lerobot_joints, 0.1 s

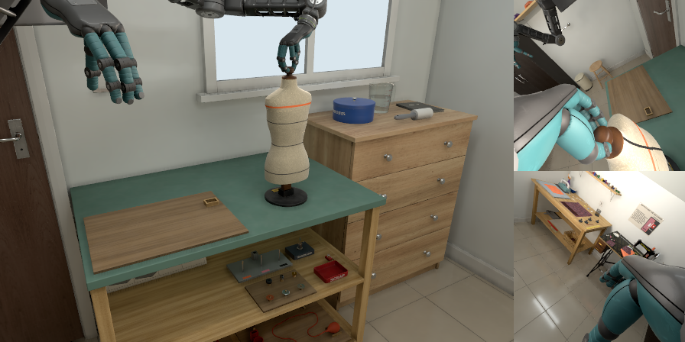R joints 14 26 -12 136 14 -109 40, 456 -232 553, 2 7 -100, 97 -25 0, 96, tips 15 -12 123, 21 106 124, 4 106 125, -13 107 122. L joints 27 72 -22 65 -77 111 58, 394 591 484, 0 0 -100, 35 94 0, 23, tips 16 -29 124, 24 -66 125, 6 -67 125, -10 -43 56. Torso joints 688. Base. Camera 896 -635 649, -42 82 -38, 89 45 -1
{"right_j1.pos": 14.0, "right_j2.pos": 25.7, "right_j3.pos": -11.8, "right_j4.pos": 136.4, "right_j5.pos": 13.6, "right_j6.pos": -108.9, "right_j7.pos": 39.9, "right_grip.pos": 100, "right_thumb_x.pos": 14.9, "right_thumb_y.pos": -12.0, "right_thumb_z.pos": 123.1, "right_index_x.pos": 21.1, "right_index_y.pos": 105.6, "right_index_z.pos": 124.2, "right_middle_x.pos": 4.0, "right_middle_y.pos": 106.3, "right_middle_z.pos": 125.3, "right_ring_x.pos": -12.5, "right_ring_y.pos": 106.7, "right_ring_z.pos": 121.6, "left_j1.pos": 27.3, "left_j2.pos": 71.5, "left_j3.pos": -21.7, "left_j4.pos": 65.0, "left_j5.pos": -76.9, "left_j6.pos": 110.8, "left_j7.pos": 57.8, "left_grip.pos": 23, "left_thumb_x.pos": 16.1, "left_thumb_y.pos": -28.8, "left_thumb_z.pos": 124.0, "left_index_x.pos": 24.5, "left_index_y.pos": -66.1, "left_index_z.pos": 124.9, "left_middle_x.pos": 5.7, "left_middle_y.pos": -66.5, "left_middle_z.pos": 124.9, "left_ring_x.pos": -9.8, "left_ring_y.pos": -43.3, "left_ring_z.pos": 55.8, "t1.pos": 687.7, "forward.pos": 0.0, "left.pos": 0.0, "turn_left.pos": 0.0}

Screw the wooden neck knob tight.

{"right_j1.pos": 14.0, "right_j2.pos": 25.7, "right_j3.pos": -11.8, "right_j4.pos": 136.4, "right_j5.pos": 13.6, "right_j6.pos": -109.0, "right_j7.pos": 39.9, "right_grip.pos": 100, "right_thumb_x.pos": 14.9, "right_thumb_y.pos": -12.0, "right_thumb_z.pos": 123.1, "right_index_x.pos": 21.1, "right_index_y.pos": 105.6, "right_index_z.pos": 124.3, "right_middle_x.pos": 3.9, "right_middle_y.pos": 106.3, "right_middle_z.pos": 125.3, "right_ring_x.pos": -12.6, "right_ring_y.pos": 106.7, "right_ring_z.pos": 121.6, "left_j1.pos": 27.1, "left_j2.pos": 71.6, "left_j3.pos": -21.7, "left_j4.pos": 65.2, "left_j5.pos": -76.9, "left_j6.pos": 110.6, "left_j7.pos": 57.9, "left_grip.pos": 28, "left_thumb_x.pos": 16.3, "left_thumb_y.pos": -25.2, "left_thumb_z.pos": 124.1, "left_index_x.pos": 24.3, "left_index_y.pos": -69.3, "left_index_z.pos": 124.9, "left_middle_x.pos": 5.5, "left_middle_y.pos": -69.7, "left_middle_z.pos": 125.1, "left_ring_x.pos": -9.8, "left_ring_y.pos": -43.4, "left_ring_z.pos": 55.8, "t1.pos": 687.6, "forward.pos": 0.0, "left.pos": 0.0, "turn_left.pos": 0.0}
